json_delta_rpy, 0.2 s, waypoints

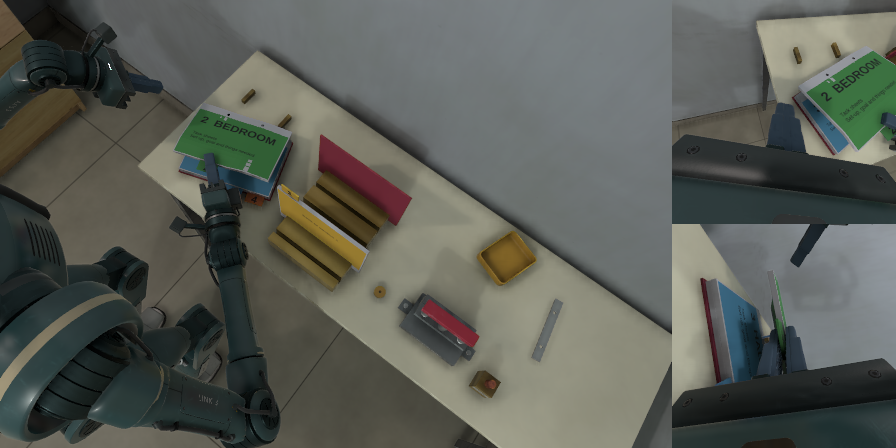R 429 -39 878, 65 76 0, 0 0 100, 7. L 481 139 923, 62 -33 -71, -47 -89 1, 0. Base. Camera 185 -458 1755, 30 14 -94, 57 -82 6

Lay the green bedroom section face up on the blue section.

{"right": {"position": {"x": -5.2, "y": -0.4, "z": -3.7}, "grip": 0.00}, "left": {"position": {"x": 0.1, "y": 0.2, "z": 0.0}}, "base": {"forward": 0.0, "left": -0.1, "turn_left": 0.0}}
